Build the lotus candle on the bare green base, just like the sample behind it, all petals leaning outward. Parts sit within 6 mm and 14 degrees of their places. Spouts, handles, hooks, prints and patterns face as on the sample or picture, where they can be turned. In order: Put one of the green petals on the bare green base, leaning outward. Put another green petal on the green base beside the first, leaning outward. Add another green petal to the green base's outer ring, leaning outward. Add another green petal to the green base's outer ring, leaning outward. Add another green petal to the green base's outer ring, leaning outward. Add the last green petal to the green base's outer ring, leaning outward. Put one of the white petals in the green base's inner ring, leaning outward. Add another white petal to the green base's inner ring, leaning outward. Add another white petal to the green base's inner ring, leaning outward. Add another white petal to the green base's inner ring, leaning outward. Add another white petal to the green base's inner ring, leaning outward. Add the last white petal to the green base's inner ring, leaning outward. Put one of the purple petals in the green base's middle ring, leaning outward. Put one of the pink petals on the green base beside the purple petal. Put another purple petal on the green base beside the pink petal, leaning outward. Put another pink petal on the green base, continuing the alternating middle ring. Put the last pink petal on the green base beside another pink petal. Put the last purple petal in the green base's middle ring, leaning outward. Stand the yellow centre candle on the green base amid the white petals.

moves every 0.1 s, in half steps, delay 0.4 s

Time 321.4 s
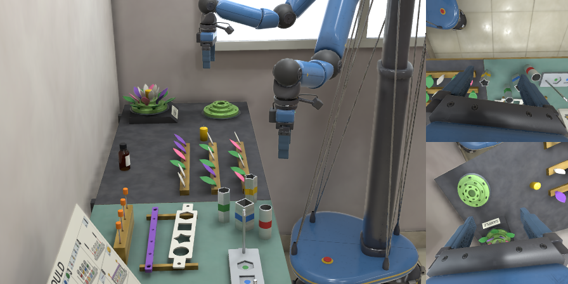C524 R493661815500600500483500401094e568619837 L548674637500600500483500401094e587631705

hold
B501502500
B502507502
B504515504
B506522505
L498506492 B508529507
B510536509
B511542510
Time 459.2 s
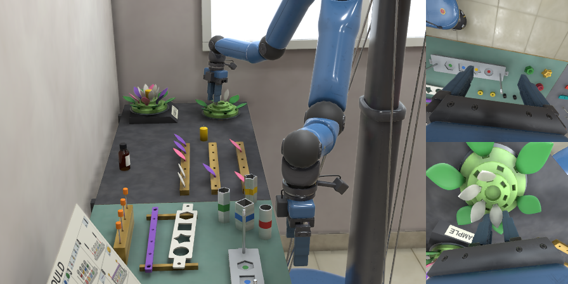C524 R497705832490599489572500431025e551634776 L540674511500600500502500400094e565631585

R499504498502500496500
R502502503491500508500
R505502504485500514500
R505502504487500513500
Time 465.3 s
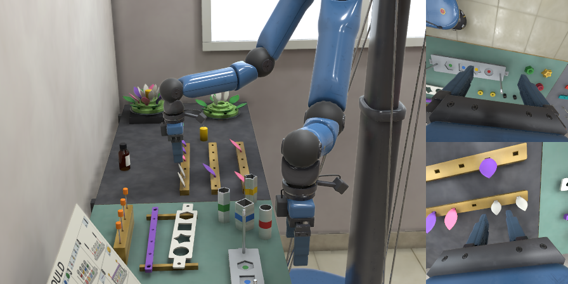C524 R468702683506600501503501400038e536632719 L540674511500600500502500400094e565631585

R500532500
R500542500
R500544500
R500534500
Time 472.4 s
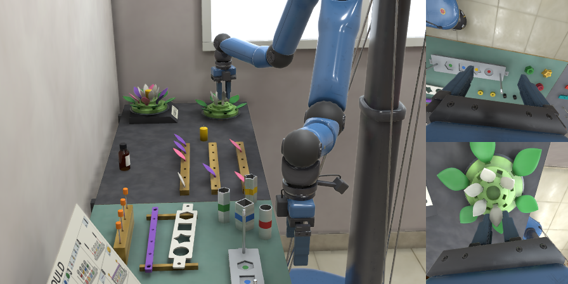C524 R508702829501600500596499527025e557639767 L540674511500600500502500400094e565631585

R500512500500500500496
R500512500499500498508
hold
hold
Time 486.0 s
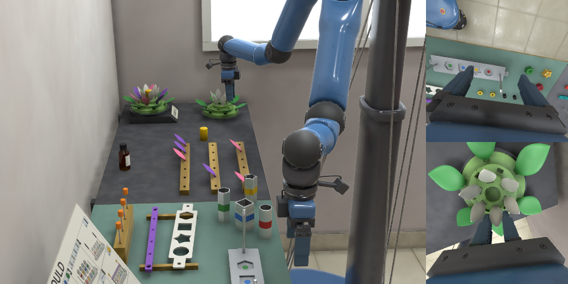C524 R515705837506600499524499597025e556637773 L540674511500600500502500400094e565631585

R503502501
R503500501501500502500
hold
hold
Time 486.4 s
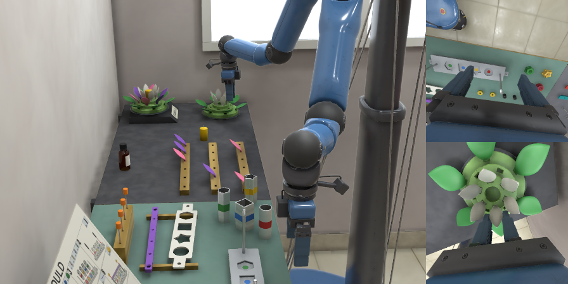C524 R515706837504600499524500597025e557637772 L540674511500600500502500400094e565631585

hold
hold
hold
R500482500
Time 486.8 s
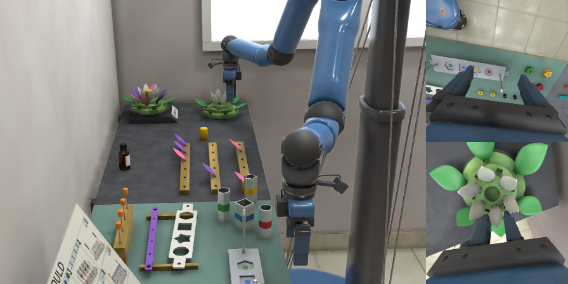C524 R516706837501600499525500597030e559638771 L540674511500600500502500400094e565631585

R499462498500498500519
R496440493501488502500
R490428483499472503500
R476436459498448501500
R461454435498426501500
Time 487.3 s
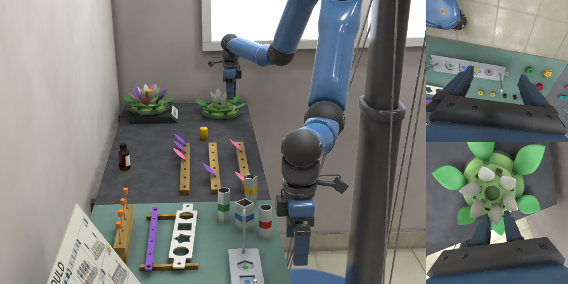C524 R516703837501600500524500597030e559638771 L540674511500600500502500400094e565631585

R454474418499414503500
R449490414499412503500
R450498411498412504500
R450500411497412502500
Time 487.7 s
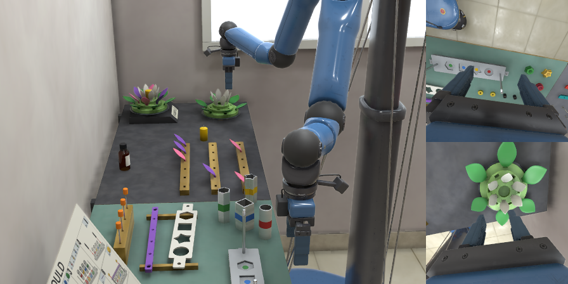C524 R512689831500600500495500600049e559639768 L540674511500600500502500400094e565631585

R450500411497412502500
R450500411497412502500
R450500411497412502500
R450500411496412500500
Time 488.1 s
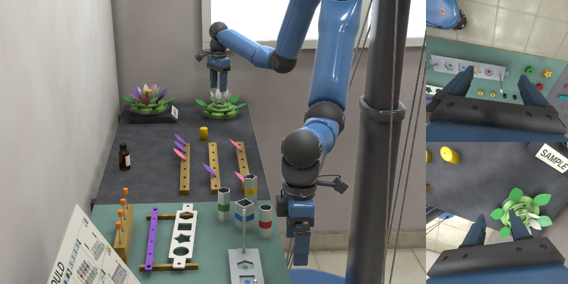C524 R501687811498600499433500574049e560641760 L540674511500600500502500400094e565631585

R450500411496412500500
R451500413496412500500
R451500413496412500500
R451500413496412498500
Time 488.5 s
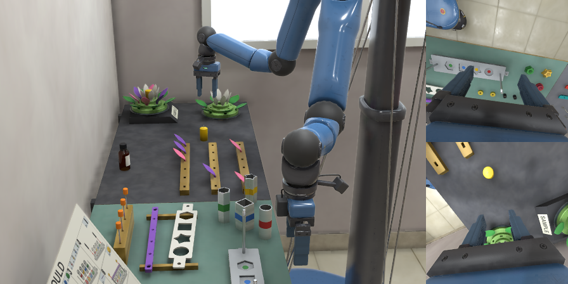C524 R489687792499600496401500516049e558642754 L540674511500600500502500400094e565631585

R451500413496412498500
R452502415496412498500
R454514418497412499500
R458530425497414499500
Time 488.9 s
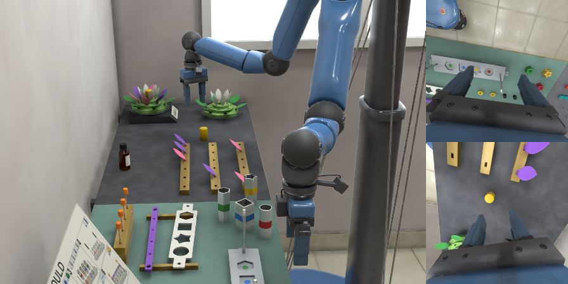C524 R478687772504600494413500450049e552641750 L540674511500600500502500400094e565631585

R470546446499424498500
R483556471499440498500
R493552488499464498500
R499538498498484501500
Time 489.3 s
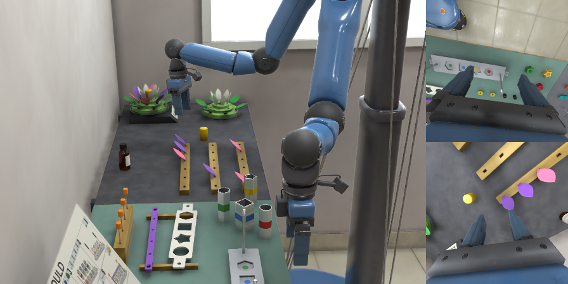C524 R468689753509600497464500407049e543638746 L540674511500600500502500400094e565631585

R501520502498494501500
hold
hold
hold
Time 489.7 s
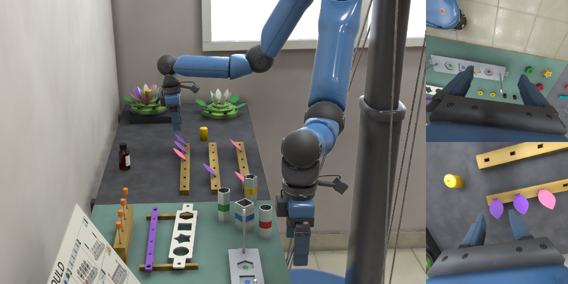C524 R464701747511599500502500400049e537636743 L540674511500600500502500400094e565631585

R502516499
R503532501501502502500
R501542502
R501546502
R500536500
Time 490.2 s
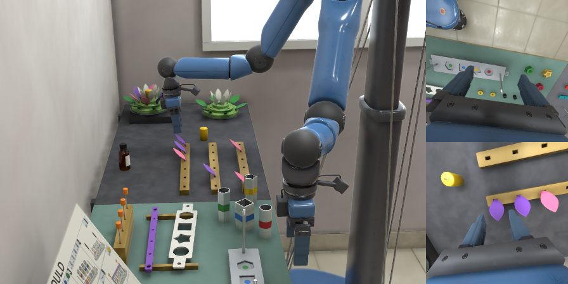C524 R464702747511599500503500400049e537636743 L540674511500600500502500400094e565631585

R500522500
R500510500
hold
R500498500
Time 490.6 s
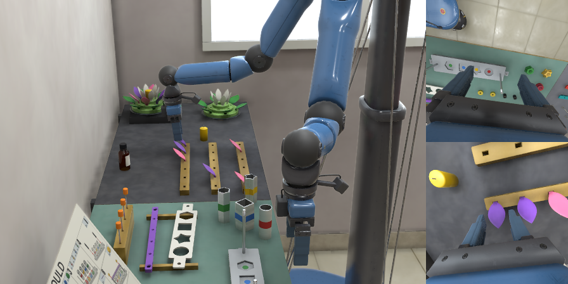C524 R465711747511599500503500400049e536635743 L540674511500600500502500400094e565631585

R500498500500500500497
hold
R500500500500500500496
hold
R500500500500500500497
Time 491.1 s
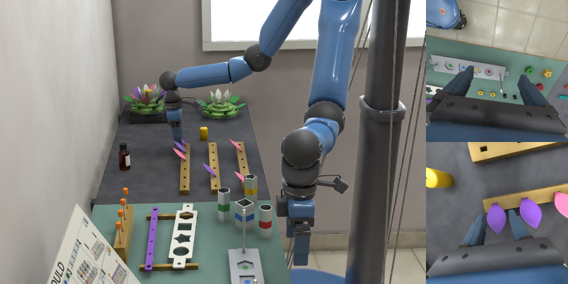C524 R465714747510599500503500400049e536635743 L540674511500600500502500400094e565631585

hold
R500498500500500500497
hold
R500500500500500500497
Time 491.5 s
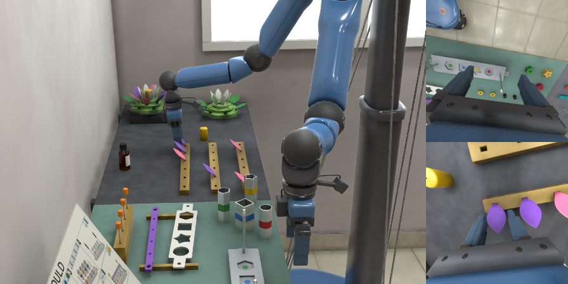C524 R465714747510599500503500400045e536635743 L540674511500600500502500400094e565631585

hold
R502500499500500500497
hold
hold
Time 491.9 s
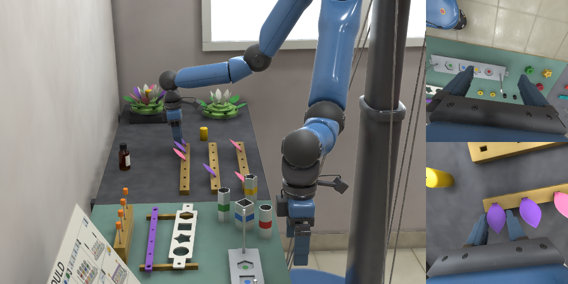C524 R465714747510599500503500400039e535635743 L540674511500600500502500400094e565631585

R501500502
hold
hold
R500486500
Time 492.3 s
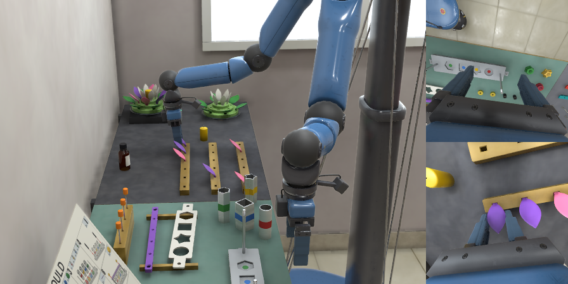C524 R465714747510599501503500400035e536635743 L540674511500600500502500400094e565631585

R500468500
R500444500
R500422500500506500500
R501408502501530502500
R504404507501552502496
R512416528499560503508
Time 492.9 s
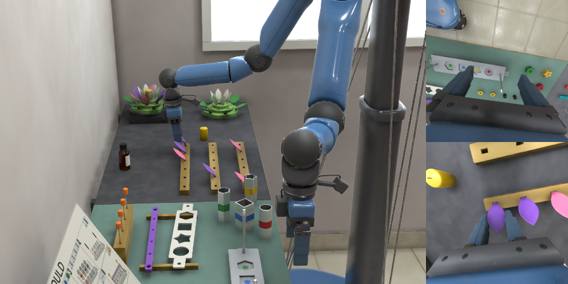C524 R465711747510599500502500400036e537635743 L540674511500600500502500400094e565631585

R521436555499562503500
R533460583502568503500
R541480604504576502500
R547494611504578502500
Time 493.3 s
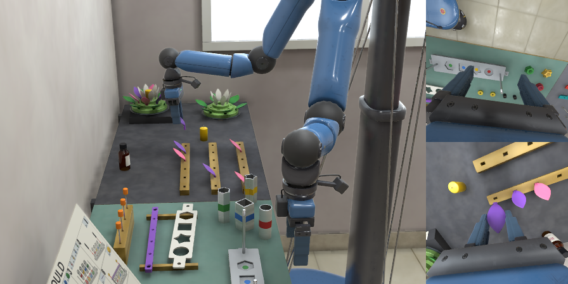C524 R465691748509600499482501402036e539637743 L540674511500600500502500400094e565631585

R547498611504578502500
R551500609504578502500
R554500610505578501500
R557500608507578500500
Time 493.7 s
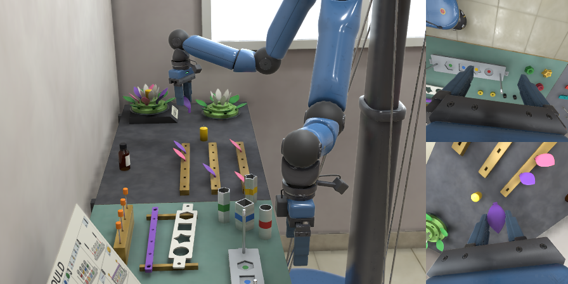C524 R471682765505600496435500424035e545639749 L540674511500600500502500400094e565631585

R559500607506578499500
R561500606504576500500
R565500606506578499500
R568500604505578497500
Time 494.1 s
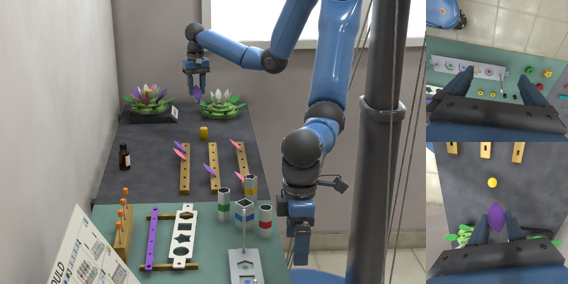C524 R483681789501600497403500475035e552640755 L540674511500600500502500400094e565631585

R571500600505578497500
R573502599505576497500
R571508595505576497500
R563526583504570495500
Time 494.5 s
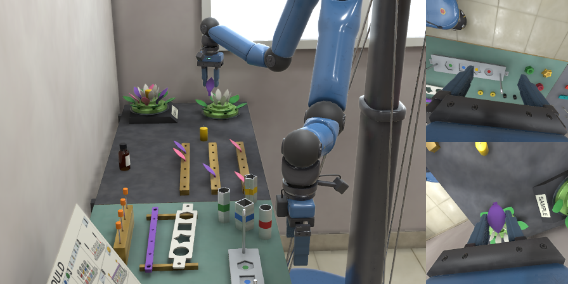C524 R496682813500600501406500534035e555640761 L540674511500600500502500400094e565631585

R553544566502562496500
R531560540502542496500
R512570516502522499500
R501558502502508499500
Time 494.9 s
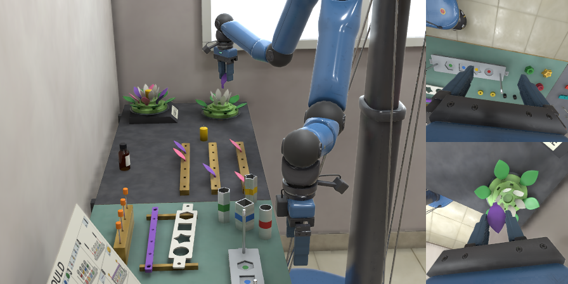C524 R512683834503600502441500581035e557638770 L540674511500600500502500400094e565631585

R499538498
R497518499
hold
R500500500
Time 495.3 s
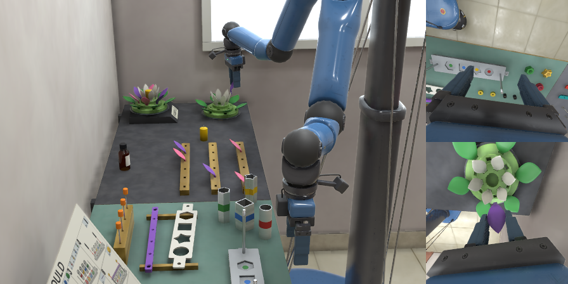C524 R520695845506600501472500596035e558636775 L540674511500600500502500400094e565631585

hold
hold
hold
R499506498499500503500
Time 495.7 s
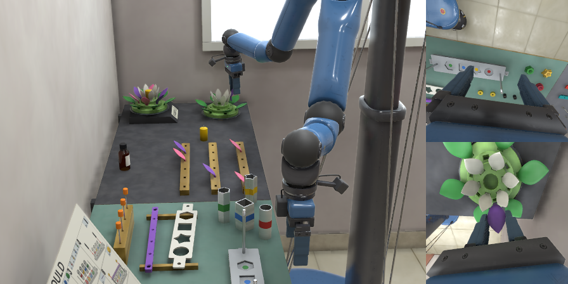C524 R520700844507600502472500596035e558636775 L540674511500600500502500400094e565631585

R500512500499500505500
R500518500
R500518500
R500516500
R500514500
R500516500
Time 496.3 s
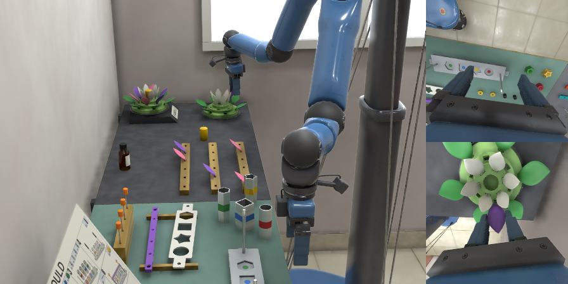C524 R520702844505600501472500596035e558636775 L540674511500600500502500400094e565631585

R500518500
R499524498
R496530498
R496526498
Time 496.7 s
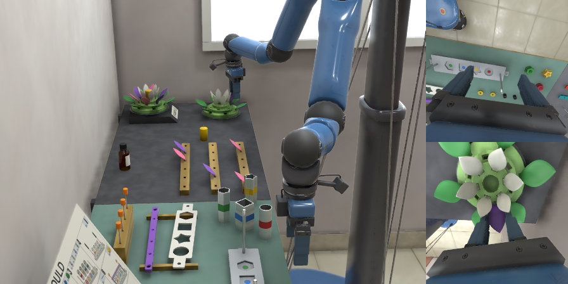C524 R520706844504600501472500596035e558636776 L540674511500600500502500400094e565631585

hold
R497506499
hold
hold
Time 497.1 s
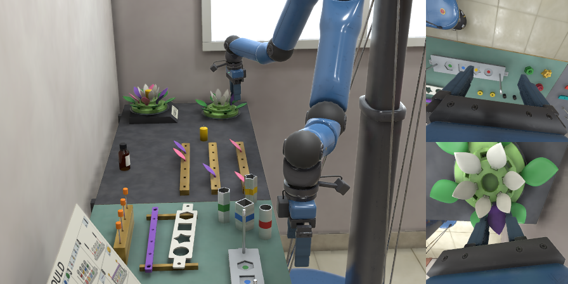C524 R520708844504600502473499596036e558636776 L541674511500600500502500400094e565631585

R500504500498500508500
R503504501496502516510
R504502500497502514500
R503500501498502508500
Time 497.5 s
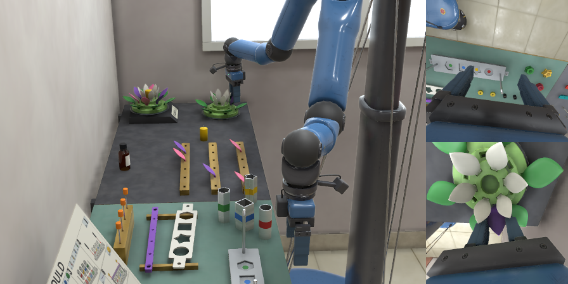C524 R520709844505600501473500596035e557636776 L540674511500600500502500400094e565631585

R503500501
hold
hold
hold
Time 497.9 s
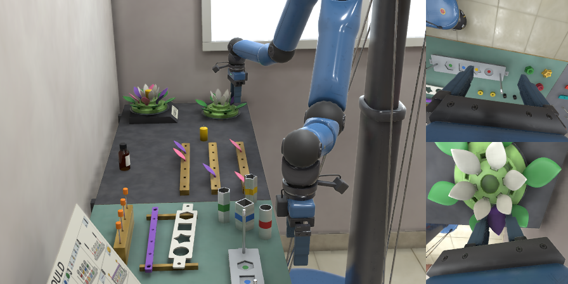C524 R520710844497600499473500596035e560637776 L540674511500600500502500400094e565631585

hold
hold
R500484500
R500464500500500500504
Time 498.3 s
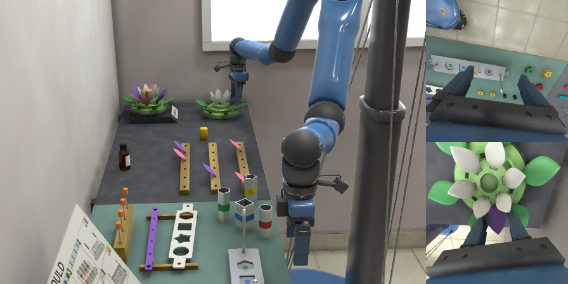C524 R521710844495600499474500597045e560637776 L540674511500600500502500400094e565631585

R502438499500498500500
R500420493500494500500
R498422473500474500500
R497434448500452500500
R495458417500436500500
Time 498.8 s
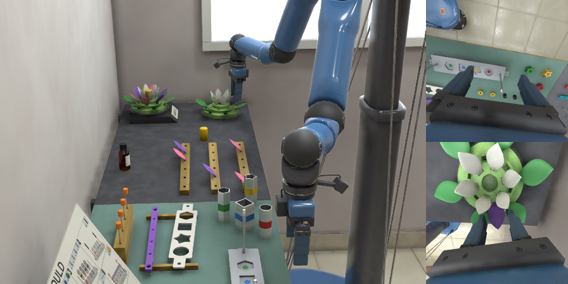C524 R521704844495600499474500597045e561637775 L540674511500600500502500400094e565631585

R493478395499424498500
R493492383499418498500
R494498380497418499500
R496500379497418499500
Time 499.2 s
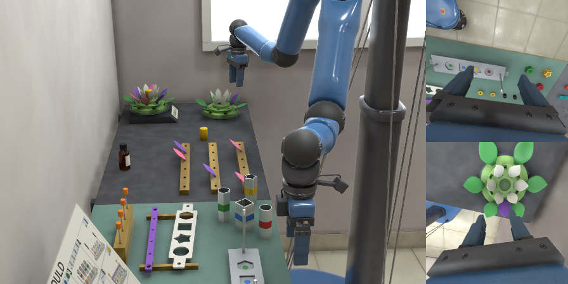C524 R520689836495600499450499587049e562639770 L540674511500600500502500400094e565631585

R494500380498418501500
R494502380498416501500
R494502380500416500500
R494502380499418498500
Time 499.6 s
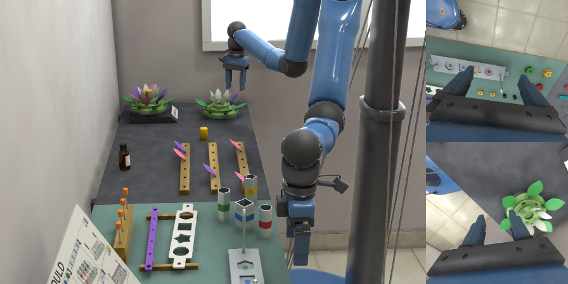C524 R519687811498600496410500543049e568644754 L540674511500600500502500400094e565631585

R494502380497418499500
R494502380498416501500
R492502381498416501500
R492502381497418499500
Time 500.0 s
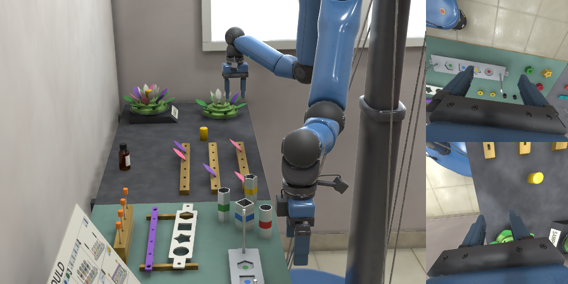C524 R518687785501600496402500481049e578646741 L540674511500600500502500400094e565631585

R493504383497418499500
R495516389498420501500
R495532401498426501500
R496550430497438499500
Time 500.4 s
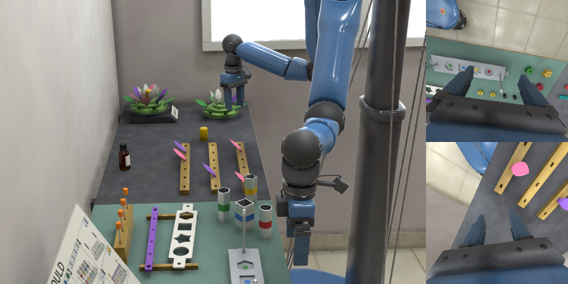C524 R516687759503600497432500427049e588645737 L540674511500600500502500400094e565631585

R495560461497450499500
R497554483498468501500
R500540496498486501500
R502522499
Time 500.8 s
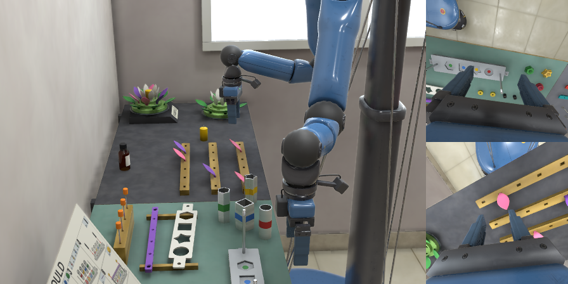C524 R515692736505600500482501402049e591645741 L540674511500600500502500400094e565631585

hold
hold
hold
R500514500
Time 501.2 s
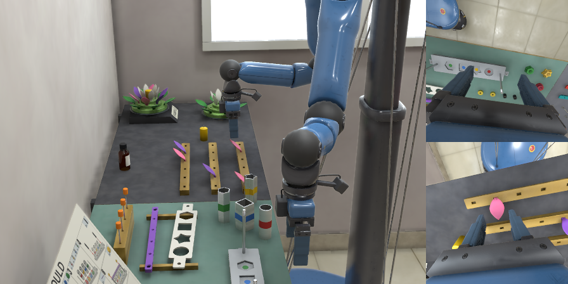C524 R515702733505600500502500400049e591645742 L540674511500600500502500400094e565631585

R500530500501500502500
R500540500
R500544500501498502500
R500534500
R500522500
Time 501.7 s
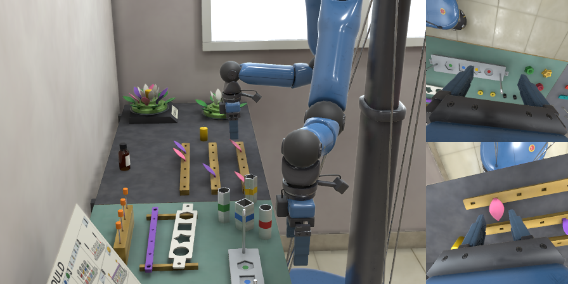C524 R515704733505600500502500400049e591645742 L540674511500600500502500400094e565631585

R500510500
hold
hold
R500500500500500500497
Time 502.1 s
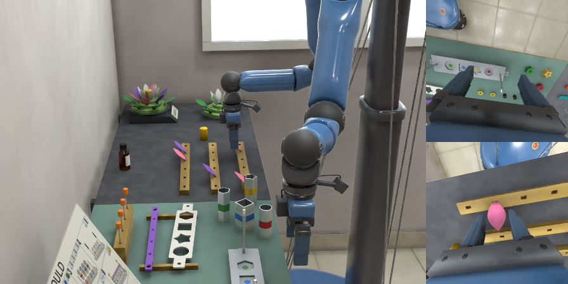C524 R515712733504600500503500400049e592645742 L540674511500600500502500400094e565631585

R500500500500500500496
hold
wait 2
R500500500500500500497
hold
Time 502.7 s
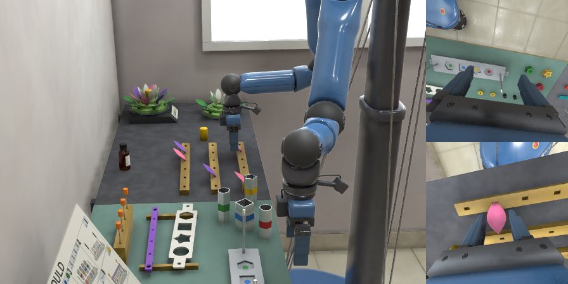C524 R515714733504600500503500400049e591645742 L540674511500600500502500400094e565631585

R500498500500500500497
hold
R500500500500500500497
hold
